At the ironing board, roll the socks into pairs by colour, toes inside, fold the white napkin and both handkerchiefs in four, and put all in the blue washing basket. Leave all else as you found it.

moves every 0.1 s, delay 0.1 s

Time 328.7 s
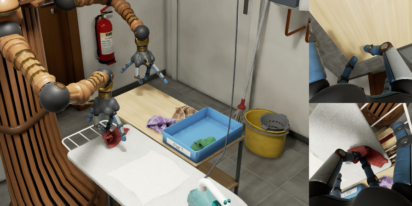C531 R434784674494600498566505575000t500487677i616500677m500506680r384500677e403685581 L476780790500600500450500414034t500527679i646500657m500473679r354500658e428688880

R503502505495497504500
R505502507494496504500
R505503508494496505500e526496522
R505504508494496505500
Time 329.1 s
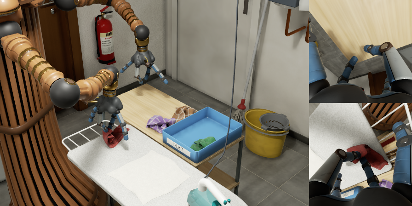C531 R436785677488599490561516578000t500487677i616500677m500506680r384500677e414684590 L477780790500600500450500414034t500527679i646500657m500473679r354500658e428687880

R505504507493496504500
R504505507493496504500
R504505507494496504500
R504505508494496504500
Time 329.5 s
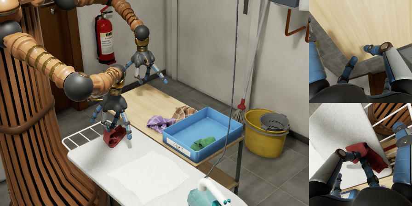C531 R438787680482596479554527579000t500487677i616500677m500506680r384500677e423684600 L477780790500600500450500414034t500527679i646500657m500473679r354500658e428687880

R504506507493496504500
R503506507493497504500
R503506507494497504500
R503507506494497503500
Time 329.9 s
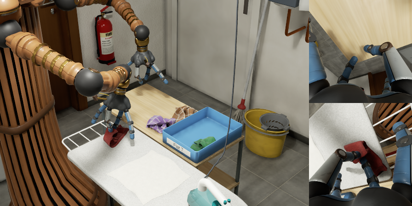C531 R440790683477592469548539579000t500487677i616500677m500506680r384500677e431686612 L477780790500600500450500414034t500527679i646500657m500473679r354500658e428687880

R502508506494497503500
R502508506493497503500
R502508505494498503500
R501507504495499503500e510503523
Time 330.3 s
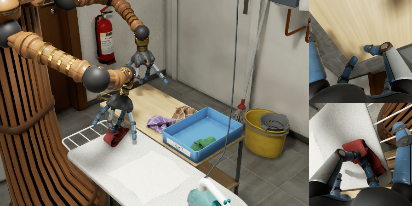C531 R442794685473587459542549576000t500487677i616500677m500506680r384500677e436689622 L477780790500600500450500414034t500527679i646500657m500473679r354500658e428687879

R500506504495499502500e508503521
R500503503496499501500e505504515
R500502501498499501500
hold
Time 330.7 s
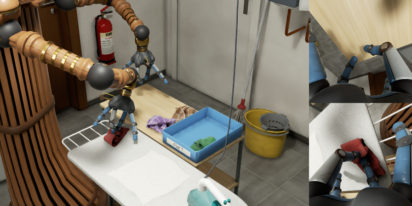C531 R442796686471584454540554574000t500487677i616500677m500506680r384500677e438690629 L477780790500600500450500414034t500527679i646500657m500473679r354500658e428688880

hold
hold
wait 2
R499500500503500498500
R499500500507500497500t500515490i506500497m500474479r494500497
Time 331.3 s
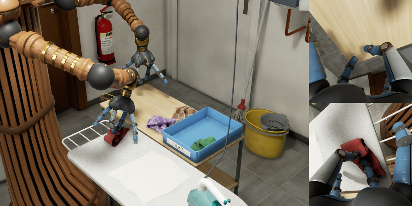C531 R443796686471584454540554574000t500487677i616500677m500506680r384500677e438690627 L477780790500600500450500414034t500527679i646500657m500473679r354500658e428688880

R499500500508501496500t500502497i517500491m500497493r481500490
R499499500508501495500t500492501i522500487m500513498r478500486
R499499500508500496500t500489503i519500487m500516500r479500485
R499500501508500496500t500488504i514500490m500517502
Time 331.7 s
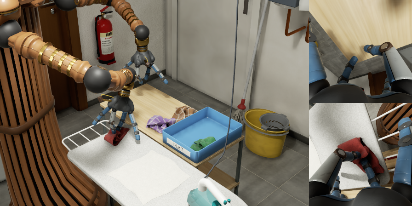C531 R443796687477591465543542580007t500484676i633500668m500511676r366500667e434690619 L477780790500600500450500414034t500527679i646500657m500473679r354500658e428688880

R499500501507501496500t500495502i510500492m500509502r491500493e492498484
R499500500507500496500t500499500m500502500
R499500500508500496500t500502500m500499500r497500498
R499500500508501495500
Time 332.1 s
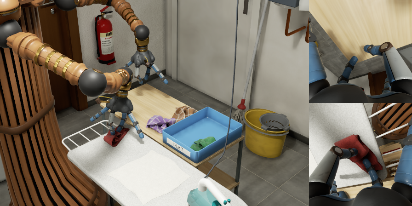C531 R443797688482595475546531584027t500476679i646500658m500523679r354500658e430690612 L477780790500600500450500414034t500527679i646500657m500473679r354500658e428687880

R499499500508501495500t500501500
R499500500508500496500
R499500500508500496500
R499500500508500496500
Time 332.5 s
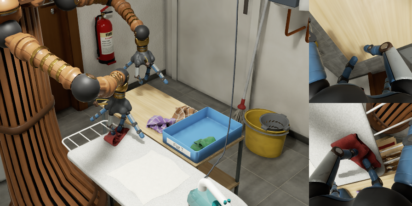C531 R444797689489598487548517586025t500478679i646500658m500522679r354500657e424691603 L476780790500600500450500414034t500527679i646500657m500473679r354500658e428687880

R499500500508500496500e487501484
R499500500507501496500
R499500500504501497500
R499500500502500499500
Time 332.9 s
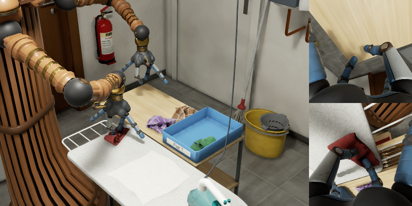C531 R444797689495600497549505587025t500478679i646500658m500522679r354500657e419691598 L477780790500600500450500414034t500527679i646500657m500473679r354500658e428687880

hold
hold
hold
hold
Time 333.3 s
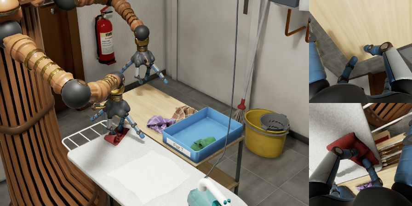C531 R444797689495600498549504587025t500478679i646500658m500522679r354500657e418691597 L477780790500600500450500414034t500527679i646500657m500473679r354500658e428687880

R498498499
R498497500
R499496500501500499500
R500495501502500499500
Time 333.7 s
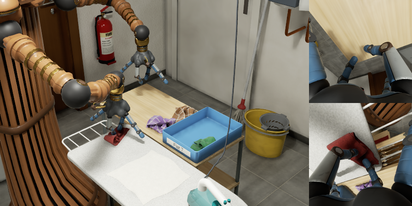C531 R444796690495600498549504587025t500478679i646500658m500522679r354500657e418691597 L477780790500600500450500414034t500527679i646500657m500473679r354500658e428687880

R500494500502500499500
R499493500502500499500
R499493500502500499500
R498493499
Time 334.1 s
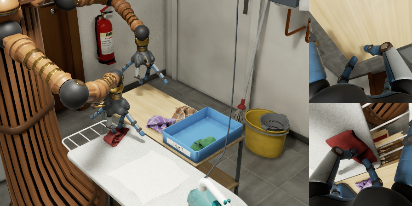C531 R444793690497600501549501587025t500478679i646500658m500522679r354500657e417690595 L477780790500600500450500414034t500527679i646500657m500473679r354500658e428687880

R498492499
R498492499
R499494498
R499495498
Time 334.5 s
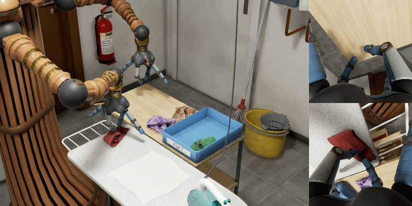C531 R444791690497600502549500587025t500478679i646500658m500522679r354500657e416689594 L477780790500600500450500414034t500527679i646500657m500473679r354500658e428687880

R498496498
R498497499
hold
hold
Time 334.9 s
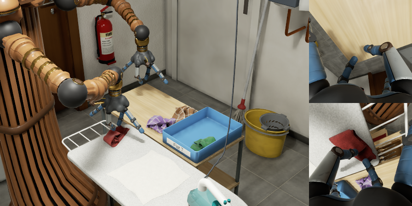C531 R444789689497600501549500587025t500478679i646500658m500522679r354500657e416688593 L477780790500600500450500414034t500527679i646500657m500473679r354500658e428687880

hold
R498498497500501499500t500497500m500503500
R498497494501502499500
R496495490501502499500t500497500m500503500
R495494487502503499500
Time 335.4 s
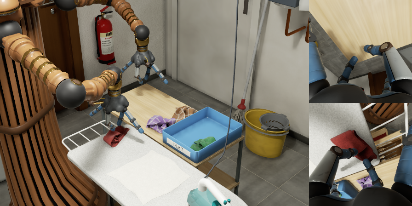C531 R443788687498600502551499586031t500475679i646500658m500525679r354500657e414687591 L477780790500600500450500414034t500527679i646500657m500473679r354500658e428687880

R493495484502505499500e484495483
R491497482502505499500e482495482
R488499480503506498500
R486500479504507497500
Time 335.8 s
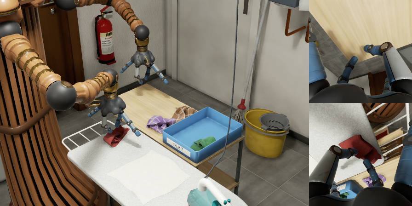C531 R440787680500600506558495582032t500474679i646500658m500525679r354500657e404686582 L477780790500600500450500414034t500527679i646500657m500473679r354500658e428688880

R486501480504508497500
R488504483503507498500
R492508490502505498500
R496511495501503499500
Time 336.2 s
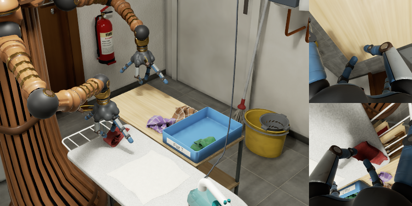C531 R436789673505599511565488575032t500474679i646500658m500525679r354500657e391689575 L476780790500600500450500414034t500527679i646500657m500473679r354500658e428688880

R497517498
R498521499
R499519499e500509503
R498515499e500506502
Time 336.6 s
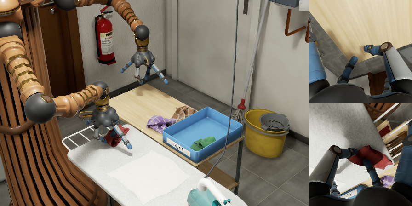C531 R435797673505599511566488574032t500474679i646500658m500525679r354500657e390694575 L477780790500600500450500414034t500527679i646500657m500473679r354500658e428688880

R499510499e500504501
R499506500
R498504499500500500500
Rm499502502
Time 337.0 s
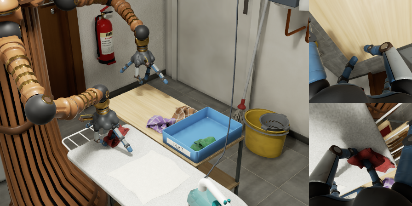C531 R435800673506599511566488574030t500475679i646500658m500525678r354500657e389695576 L476780790500600500450500414034t500527679i646500657m500473679r354500658e428687880

hold
hold
hold
R498504498t500504500
R497504497m500502501
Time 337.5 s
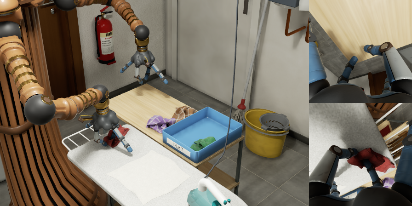C531 R435800672506599512566487574030t500476679i646500658m500525678r354500657e389695576 L476780790500600500450500414034t500527679i646500657m500473679r354500658e428688879

R496504497499500501500t500505500
R496504497t500504500
R496504496t500504500
R496504496498500502500t500505500
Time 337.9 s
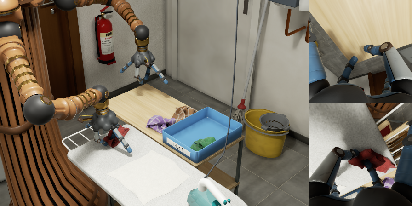C531 R435800672506599512566487574027t500481679i646500658m501528679r354500657e388694575 L477780790500600500450500414034t500527679i646500657m500473679r354500658e428688880

R495504496t500505500m499500500
R495504496t500505500
R495504496498500502500t500505500m500499500
R495504496t500505500m500499500
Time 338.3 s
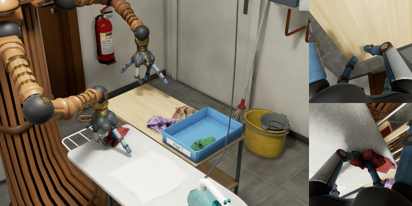C531 R434799671505599511566488574025t500487679i646500658m500532679r354500657e388694575 L477780790500600500450500414034t500527679i646500657m500473679r354500658e428688880

R496504495t500505500
R496504495498500502500t500505500m500498500
Rt500505500
Rt500506501m500497499
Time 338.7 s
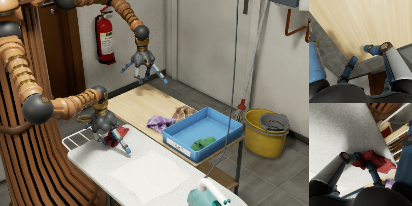C531 R433799670505599511566489574022t500493679i646500658m500535680r354500657e388693574 L477780790500600500450500414034t500527679i646500657m500473679r354500658e428688880

Rt500508499m500491497
Rt500513491i497500503m500477490r503500503
Rt500519483i493500506m500465482r507500506
R497504498t500518483i491500508m500465480r509500508
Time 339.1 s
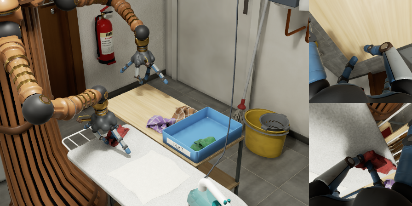C531 R433800670504599510566489574005t500502675i643500660m501527676r356500660e388694575 L477780790500600500450500414034t500527679i646500657m500473679r354500658e428688880

R497503498498500501500t500516487i492500507m499470483r508500507
Ri492500506r508500506
Ri492500506r508500506
Ri494500504r506500504
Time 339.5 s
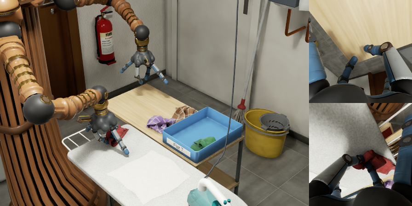C531 R433800670504599509566490574004t500502675i633500668m501525675r369500669e388694575 L477780790500600500450500414034t500527679i646500657m500473679r354500658e428687880

R498501499i495500503
R498500499
R498498499498500502500i496500502r503500501
R498494500496500503500i495500503r504500502
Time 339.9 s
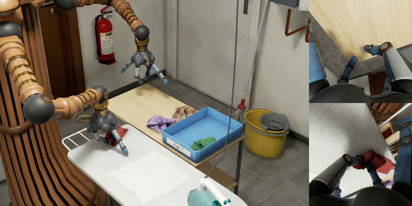C531 R433799670503600509566492574004t500501675i628500672m501525676r372500671e389693575 L477780790500600500450500414034t500527679i646500657m500473679r354500658e428688880

R500490501495499504500i494500503r505500503
R501488502495499504500i495500503r507500503
R502487503495499504500
R503487505494497505500i497500501r504500502
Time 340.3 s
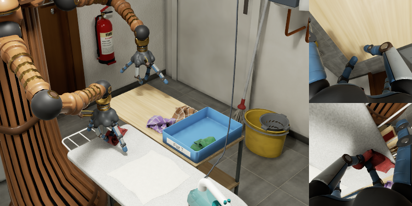C531 R433795671497600501566501575004t500501675i622500675m501524676r380500675e397690579 L477780790500600500450500414034t500527679i646500657m500473679r354500658e428687880

R503488506494496505500i498500501r505500502
R504488508494496505500
R505489508494496505500i497500501e530489522
R505490509494495505500i498500500
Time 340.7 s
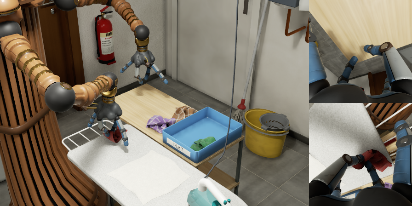C531 R435789674489599492560513579004t500501675i619500676m501524675r384500677e410685587 L477780790500600500450500414034t500527679i646500657m500473679r354500658e428687880

R505491509494495504500
R504492509494495503500i498500501
R504492509495495503500i498500501
R503493509496496503500
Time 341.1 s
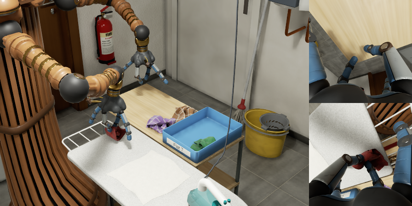C531 R438786678485597483553523582004t500501675i616500677m500524675r385500677e420683596 L477780790500600500450500414034t500527679i646500657m500473679r354500658e428687880

R503495508496497502500
R502497505498498501500
R501498503499498501500
hold
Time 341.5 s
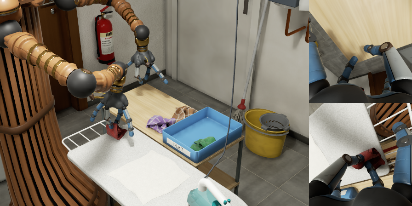C531 R439784680483596478549527583004t500501676i615500677m500524675r385500677e424682601 L477780790500600500450500414034t500527679i646500657m500473679r354500658e428687880

hold
hold
hold
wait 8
R499499501499500500500
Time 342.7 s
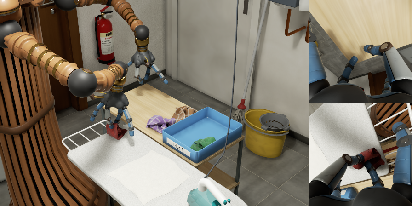C531 R439784680483596478549528583004t500501676i615500677m500524675r385500677e425682601 L477780790500600500450500414034t500527679i646500657m500473679r354500658e428687880

R500500502
R501500505498498501500
R502500508496497502500
R504501510495497502500
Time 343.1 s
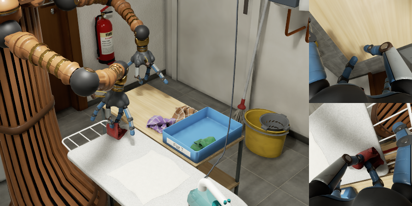C531 R440784682482595474546532583004t500501676i615500677m500524675r385500677e428682606 L476780790500600500450500414034t500527679i646500657m500473679r354500658e428687880

R505502510495496503500
R504503510495496503500
R504503511495496502500
R503504511495496502500e514500526
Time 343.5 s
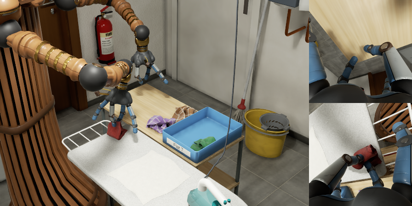C531 R443786687479592466540540583004t500500676i615500677m500523675r385500677e434683616 L477780790500600500450500414034t500527679i646500657m500473679r354500658e428687880

R503505510495496502500
R504505510495496502500
R503506510495496502500
R502507509495496501500
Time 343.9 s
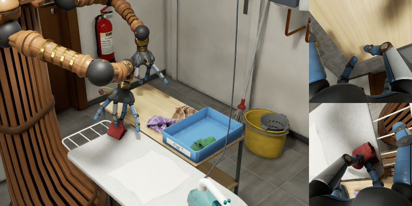C531 R445788691478588458533548581004t500500676i615500677m500523675r385500677e440685628 L477780790500600500450500414034t500527679i646500657m500473679r354500658e428687880

R503507508495496501500
R503508508496496501500
R501509507496497501500
R501509505496498501500
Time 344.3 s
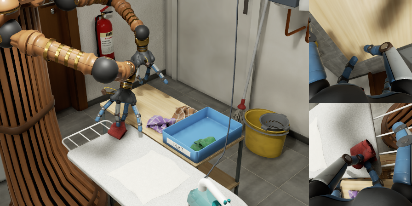C531 R447792695478584450528554579004t500500676i615500677m500523675r385500677e442687638 L477780790500600500450500414034t500527679i646500657m500473679r354500658e428687879

R501508503497498501500
R500506502498498500500
R499504501499499500500
hold
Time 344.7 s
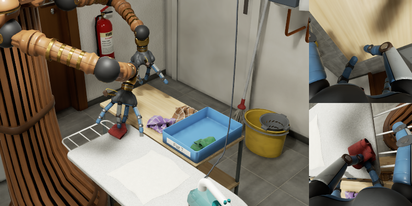C531 R447795696478582447525557578004t500500676i615500677m500523675r385500677e443690642 L477780790500600500450500414034t500527679i646500657m500473679r354500658e428687879

hold
hold
hold
R499499500503501499500
R500500501507502497500t500510491i507500497m500479489r493500497e498496487
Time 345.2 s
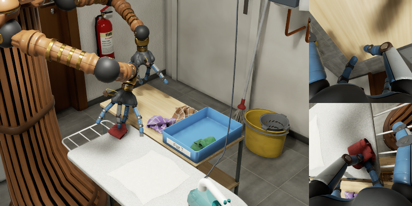C531 R447795696479583449526556579004t500500676i615500677m500523675r385500677e443690641 L477780790500600500450500414034t500527679i646500657m500473679r354500658e428688879

R500500500508502496500t500492499i519500489m500490497r480500489
R499500500508502497500t500479504i523500486m500499503
R499500501509502497500t500482502i520500486m500502504r480500487
R500500500509502496500t500482502i513500490m500505504r485500489
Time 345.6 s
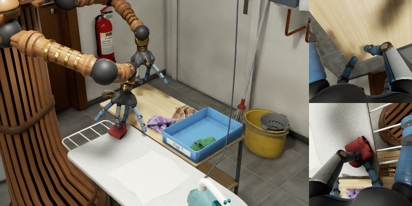C531 R448796697482590460532544584019t500482679i637500665m500521677r364500666e440688633 L477780790500600500450500414034t500527679i646500657m500473679r354500658e428688880

R500500500508502496500t500493500i509500493
R499500501508503497500t500498501m500501501
R500500501509503497500t500502500r498500498
R500500500509502497500t500502499m500496498r499500499
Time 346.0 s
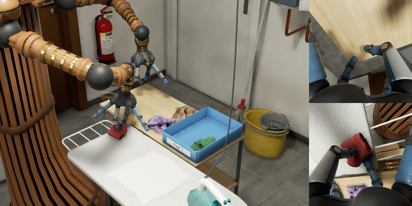C531 R448796698485595472537531588028t500476679i646500657m500524679r355500659e436689624 L477780790500600500450500414034t500527679i646500657m500473679r354500658e428688880

R500501500508502496500t500505497i494500505m500490495r502500502
R499501501508502496500t500504498i493500506m500493497r505500504
R499500501509502497500t500502499i492500506r506500505
R499500500509502497500i492500506e488502481
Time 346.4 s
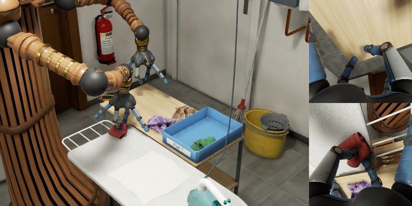C531 R449796699490598485541518589017t500480677i640500663m500516676r362500665e431691615 L477780790500600500450500414034t500527679i646500657m500473679r354500658e428688880

R500501500508503496500t500499501i492500505m500501501
R499501500508502497500t500498501i495500503m500502501r498500498
R499500500505501498500i500500501m500503501r497500497
Ri504500498m500502501r495500496
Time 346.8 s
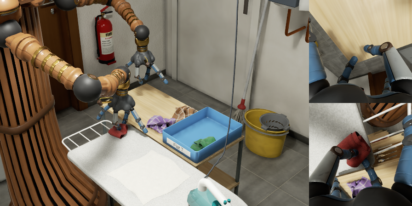C531 R449797700494600495544507590021t500478678i633500667m500518677r365500667e427692608 L476780790500600500450500414034t500527679i646500657m500473679r354500658e428687880

Ri505500497m500502501r493500495
Rt500500501i506500495r492500494
Ri507500494
Ri507500494r497500497
